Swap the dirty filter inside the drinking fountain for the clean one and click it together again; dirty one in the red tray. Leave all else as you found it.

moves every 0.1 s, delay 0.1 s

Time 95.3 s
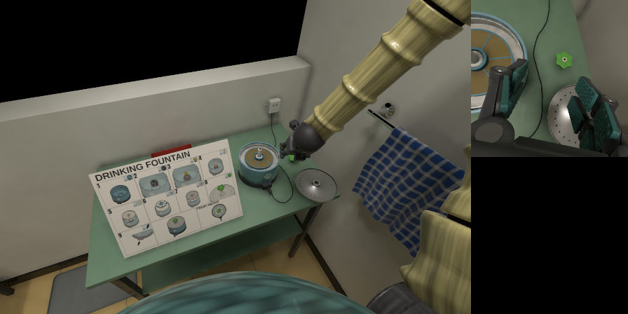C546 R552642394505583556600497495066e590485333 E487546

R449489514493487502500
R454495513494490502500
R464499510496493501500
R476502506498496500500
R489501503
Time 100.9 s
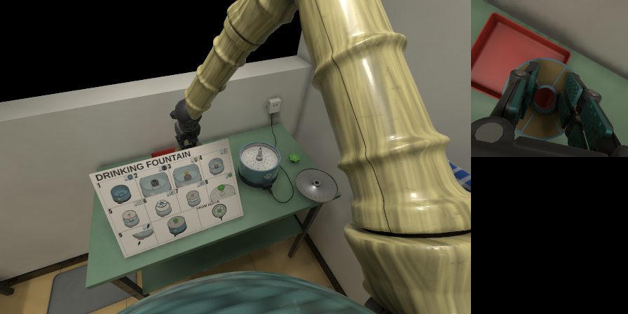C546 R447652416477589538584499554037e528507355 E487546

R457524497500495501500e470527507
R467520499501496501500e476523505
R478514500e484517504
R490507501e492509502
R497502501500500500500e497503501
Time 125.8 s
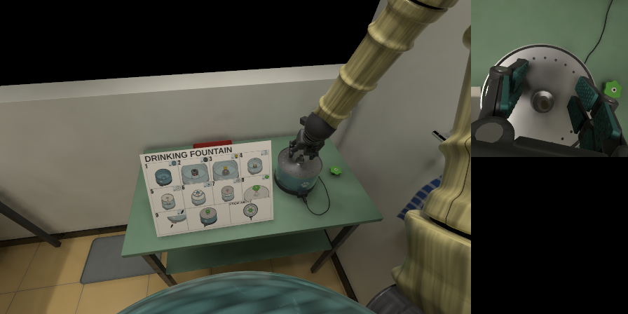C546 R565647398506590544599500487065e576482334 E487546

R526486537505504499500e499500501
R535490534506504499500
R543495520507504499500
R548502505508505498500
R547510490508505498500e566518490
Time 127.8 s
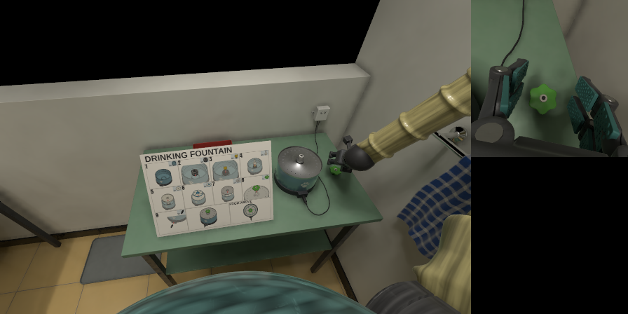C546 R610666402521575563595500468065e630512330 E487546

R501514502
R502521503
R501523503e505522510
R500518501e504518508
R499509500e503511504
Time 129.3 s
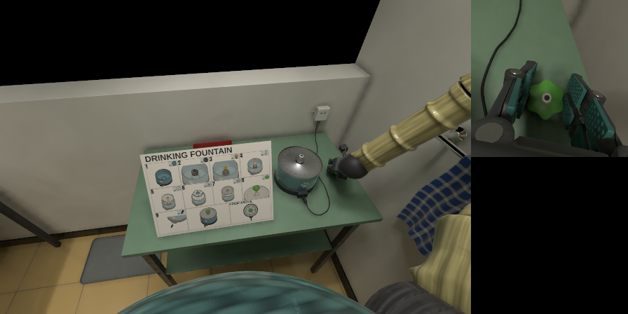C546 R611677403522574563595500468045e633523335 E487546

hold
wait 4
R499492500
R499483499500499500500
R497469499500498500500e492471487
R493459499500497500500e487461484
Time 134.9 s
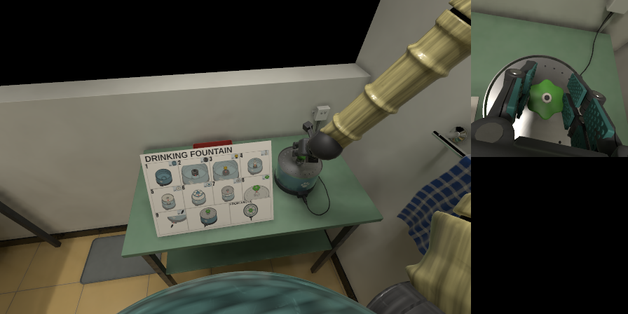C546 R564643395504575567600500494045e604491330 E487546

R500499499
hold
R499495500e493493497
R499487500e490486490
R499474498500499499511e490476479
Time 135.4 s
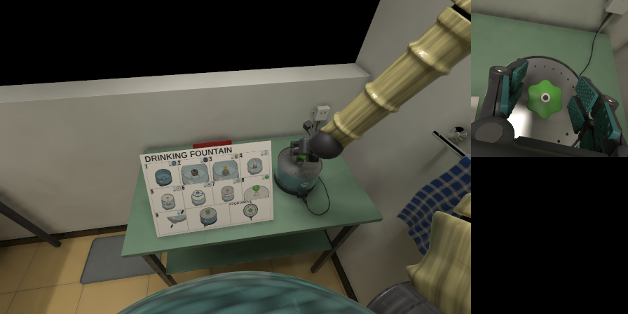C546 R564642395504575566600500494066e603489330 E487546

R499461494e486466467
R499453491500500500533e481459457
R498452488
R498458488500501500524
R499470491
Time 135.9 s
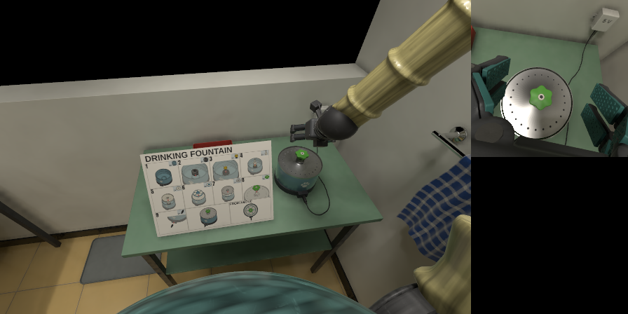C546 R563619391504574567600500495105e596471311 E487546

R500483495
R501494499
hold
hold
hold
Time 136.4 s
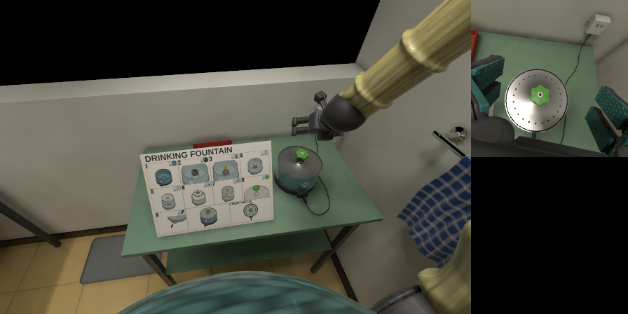C546 R564613389504574567600500494112e592464301 E487546

hold
R499499500
R498499500
hold
hold
hold
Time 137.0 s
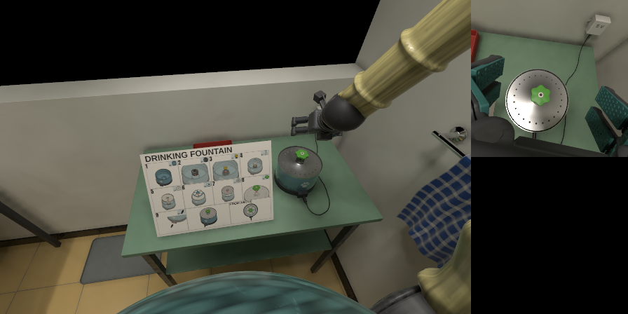C546 R563613389504574567600500494112e591464301 E487546

hold
hold
hold
hold
hold
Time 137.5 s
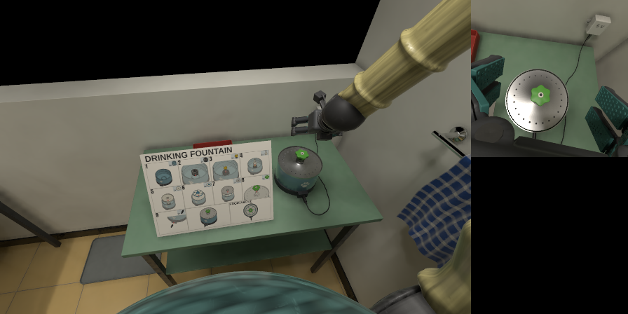C546 R563613389504574567600500494112e591464301 E487546

hold
hold
hold
hold
hold
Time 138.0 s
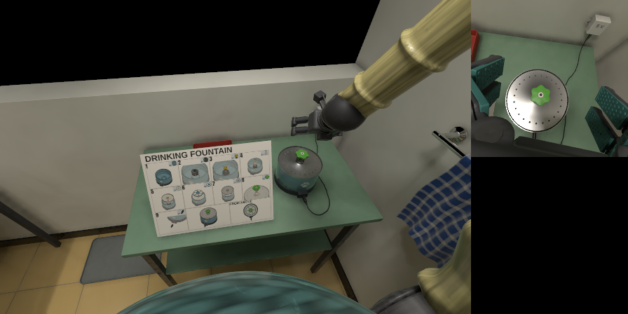C546 R563613389504574567600500494112e591464301 E487546

done
